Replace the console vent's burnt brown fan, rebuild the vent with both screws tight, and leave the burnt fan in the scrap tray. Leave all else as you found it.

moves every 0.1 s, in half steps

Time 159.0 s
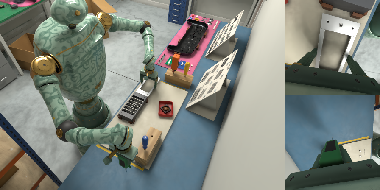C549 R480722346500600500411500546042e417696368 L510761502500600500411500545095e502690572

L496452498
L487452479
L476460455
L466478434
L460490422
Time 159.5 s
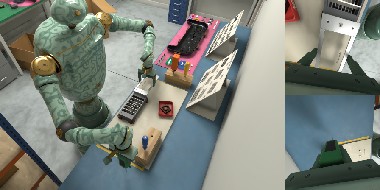C549 R480722346500600500411500547042e417696368 L505751493499600500411500545095e507688565

L458496418
L457498416
L455498416
L458498418
L458498418
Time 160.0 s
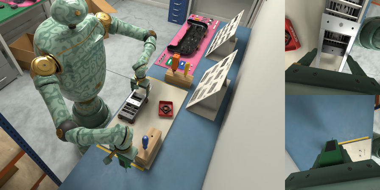C549 R480722346500600500411500546042e417696368 L494750470499600500411499545095e511691540

L458500418
L464498430e488510425
L469498444e487510441
L480500465
L489502483
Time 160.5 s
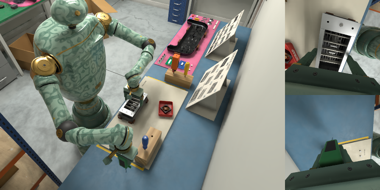C549 R480722346500600500411500546042e417696368 L485751452499600500411499545095e508693521

L496500494
hold
hold
hold
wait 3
L498506502
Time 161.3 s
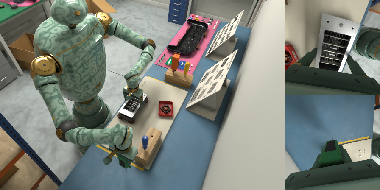C549 R480722346500600500411500546042e417696368 L485751451499600500411500545095e508693520

L498512502
L500510502
L500506500
L498506500
L498508502
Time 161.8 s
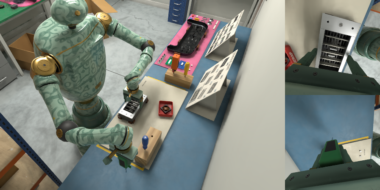C549 R480722346500600500411500546042e417696368 L485754451499600500411500545095e507695520

L500506502
L500504500
hold
hold
L500498500
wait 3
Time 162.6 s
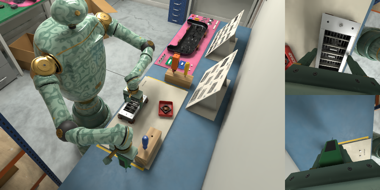C549 R480722346500600500411500546042e417696368 L485754451499600500411499545095e507695520

L500500500500500500513
hold
hold
hold
L498498502
L498492502
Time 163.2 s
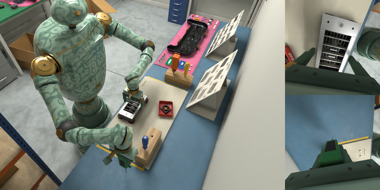C549 R480722346500600500411500546042e417696368 L485754451499600500411499545108e507695520

L498484502
L498486502
hold
hold
hold
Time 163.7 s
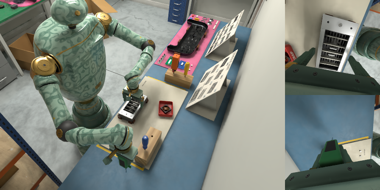C549 R480722346500600500411500546042e417696368 L485752451499600500411499545108e508694520

R498490500e500492500 L500492500500500498500e502486498
R498476500e500478504 L500480500e502462498
R498460502e500464508 L498464500e500442498
R498450502e503454510 L498454502e500432498
R498442502500500498500e500448506 L500444502e500426500
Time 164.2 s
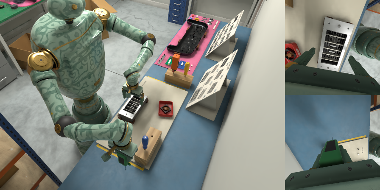C549 R480713346500600500411500546042e417689369 L485744451500600500411500545108e508682520

R500446502e500450506 L498448500e498434500
R500454502e503454510 L498456500e496444500
R498460502e505458512 L498462502e494450502
R498456500e505456512 L500458502e494448502
R500454500e507456512 L500456502e494446500
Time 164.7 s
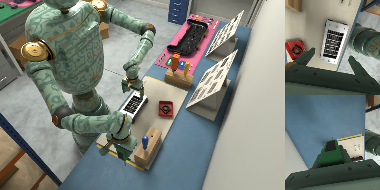C549 R480700346501600501411500547042e418676372 L485731451500600500411500545108e507666520

R500460500498500500500e507460514 L500460500e494452500
R500460500e505458512 L500460500e494450500
R500458502e507458514 L498462502e494450500
R498466502e511464519 L498468502e494454500
R498480502e509480518 L498482500e494468498
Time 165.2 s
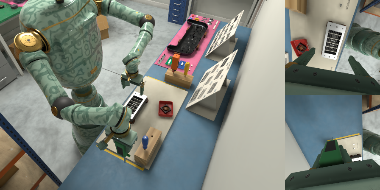C549 R480691346501600500411500546042e420665376 L485722451500600500411500545108e505652520

hold
hold
hold
R500494500500500500500 L500496502
hold
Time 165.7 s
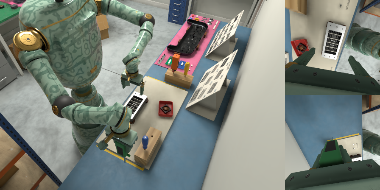C549 R480691346500600500411500546042e420664377 L485722451500600500411500545108e505651519

R501496512 L500496508490500507500
R504500536 L505496520471500516500
R507506564 L514492541457500522500
R509508588 L523488563451500527500
R511508600 L526486575449500527500
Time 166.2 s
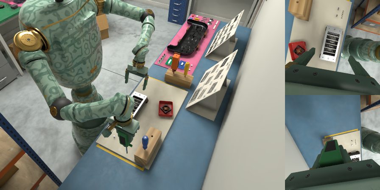C549 R482693361500600499411501547042e417667377 L489720461483593468411499545108e506657545

R512512604 L528486577449500525500
R511512602 L526484573449502525500
R511512602502498502500 L526482569449502527500
R511510602 L523482557451500527500
R514510603502500500500 L516484539449498527500
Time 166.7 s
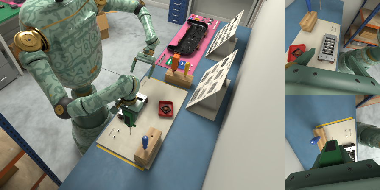C549 R485697389500600500411500546042e419671381 L495716479464563432411499546108e493660581

R514512603 L509486522457498520500
R511512602 L504492508
R511510600 L500498500494500504500
R513510599
R513510599
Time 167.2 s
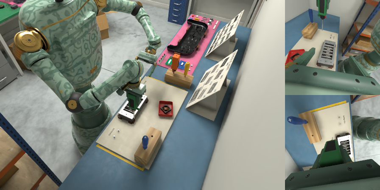C549 R489701417500600500411500546042e426675392 L496715481460550423411500546108e488663585

R511510600
R511512600
R513512601
R513510601
R511510600 L500498502
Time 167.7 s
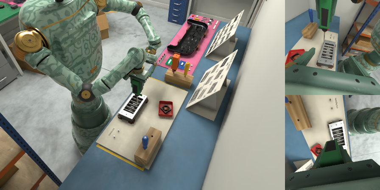C549 R493705444500600500411500546042e434679409 L496715481460550423411500546108e488663585

R511510600e522504575
R511510600e520502579
R511510594e514500579
R510508574
R507504554
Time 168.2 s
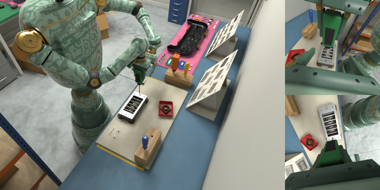C549 R496708468499600500411499546042e438679430 L496714481460550423411500546108e488663585

R502500530
R501498512
R500498504
hold
hold
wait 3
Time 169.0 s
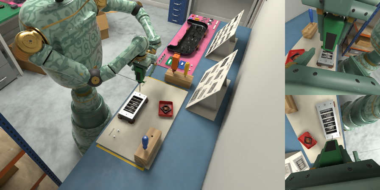C549 R496708471500600501411500546042e438679434 L496714481460550423411500546108e488663585

hold
L491508482
L484518467
L480522459
L482522461
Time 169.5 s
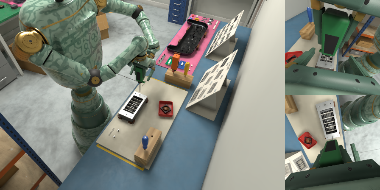C549 R496708471500600500411500546042e438679434 L493718474460550423411500546108e489667581

L484518469
L489512479
L493506488
hold
hold
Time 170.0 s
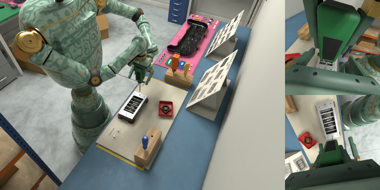C549 R496708471500600501411500546042e438679434 L491721470460550423411500546108e489670576

L498498502500498498464
hold
L498500500500500500500
hold
hold
hold
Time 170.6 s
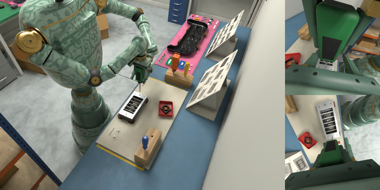C549 R496708471500600501411500546042e438679434 L491721470461550423411500545072e489670577

L507490514500500500532e505486510
L514480529
L520470543
R498498502 L525466549
R498506502 L523470547
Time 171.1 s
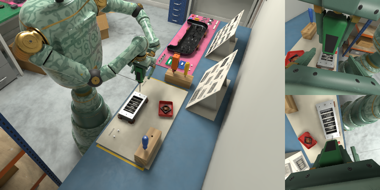C549 R496708471500600501411500546042e438679434 L496715479461550423411500545104e489664583

R500514500 L516476535
R500516498 L509486520
R498518498 L502494506
R498514500e496502498
R498510500e500498494
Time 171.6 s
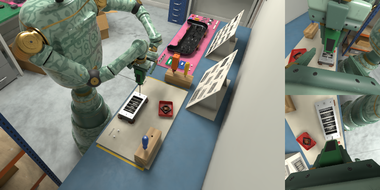C549 R496713471500600501411500546042e436681436 L498712484461550423411500545104e488661587

R500508500e500500496
R500508500e500502498
Re502500498
hold
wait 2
R498502500
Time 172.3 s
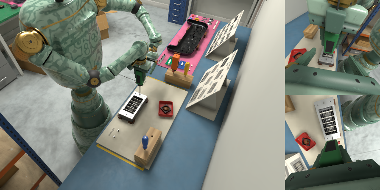C549 R496715471500600500411499546042e436681435 L498712483461550423411500545104e488661587

R498508500
R500512500
R500514500
hold
hold
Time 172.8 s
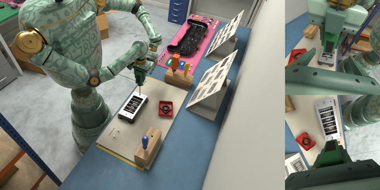C549 R496715471500600500411500546042e436681436 L498712484461550423411500545104e488661587

hold
hold
R498516498500500500500
hold
R500514498 L502500500
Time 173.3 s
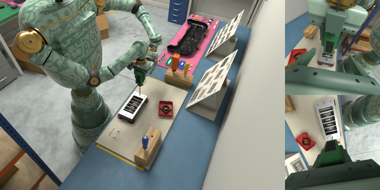C549 R496715471500600500411500546042e436681436 L498712484461550423411500545104e488661587

R500514498
hold
R498516498
hold
hold
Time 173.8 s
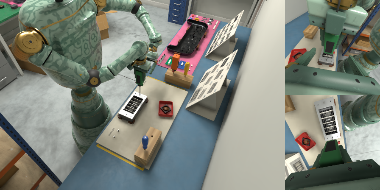C549 R496715471500600500411500546042e436682436 L498712484461550423411500545104e488661587

R500514498
hold
hold
R498516498
hold
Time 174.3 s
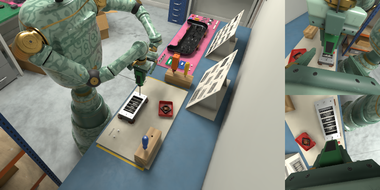C549 R496716471500600500411500546042e436682436 L498712484461550423411500545104e488661586

hold
hold
hold
hold
hold
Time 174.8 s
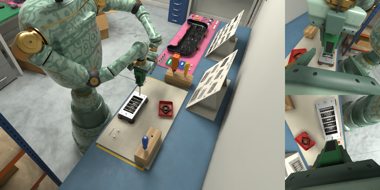C549 R496716471500600500410500544042e436682436 L498712483461550423411500545104e488661586

hold
hold
R500514498500500500500
R500514498500494500500e496504496
hold
hold
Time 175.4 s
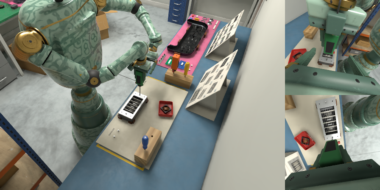C549 R496716471500600500409500542042e437681435 L498712484461550423411500545104e488661587

hold
R498504498
R498494498
R500484500
R498472498
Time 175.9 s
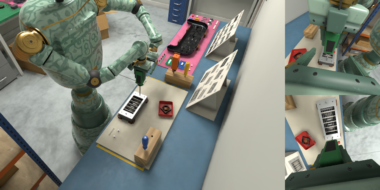C549 R496714471500600500409500542042e437681434 L498712483461550423411500545104e488661587

R489468483
R480472463
R469482442500502500500
R460492424
R455498416500502502500
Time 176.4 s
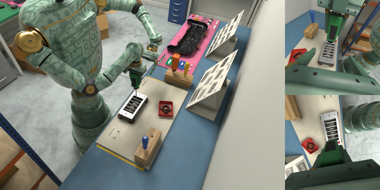C549 R489709457501600500410501543042e435682420 L498712483461550423411500545104e488661587

R453498416e465506412
R455498416500502502500e461504416
R458498418500502502500e458502426
R460500428500502502500e459502438
R469500446e465500454
